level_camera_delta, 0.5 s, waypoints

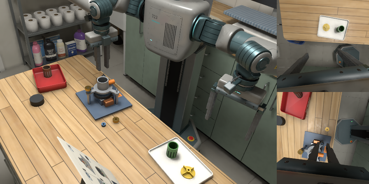R -122 645 996, 0 100 0, 80 0 60, 29. L 325 610 622, 0 100 0, -78 0 63, 128. Camera 777, 3 62 79, 100 -5 0

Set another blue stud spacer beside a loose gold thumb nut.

R504498488499512500500 L500499500
